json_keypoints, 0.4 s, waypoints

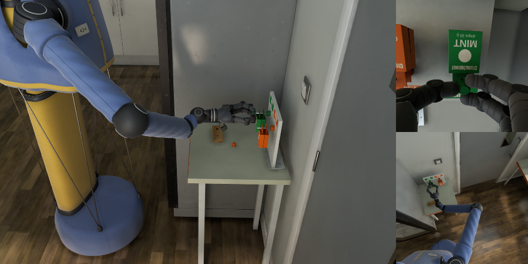R 906 80 181, 93 38 0, -38 93 0, 4, tips 0 -15 159, 15 14 160, -15 8 159. Base. Camera 1073 -1338 1073, -24 78 -58, 95 30 0
{"arm": {"points": [795.2, 35.2, 180.6, 910.8, 69.3, 180.5, 901.9, 91.3, 180.5], "thumb": [0.0, -15.3, 158.5], "index": [15.2, 13.6, 159.5], "middle": [-15.2, 8.2, 159.1]}, "base": [0.0, 0.0, 0.000]}

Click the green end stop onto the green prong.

{"arm": {"points": [807.4, 39.0, 180.8, 922.4, 74.8, 180.7, 914.9, 93.3, 180.7], "thumb": [0.0, 1.3, 147.8], "index": [15.2, -4.7, 148.9], "middle": [-15.2, -1.4, 153.5]}, "base": [-0.1, -0.1, 0.000]}
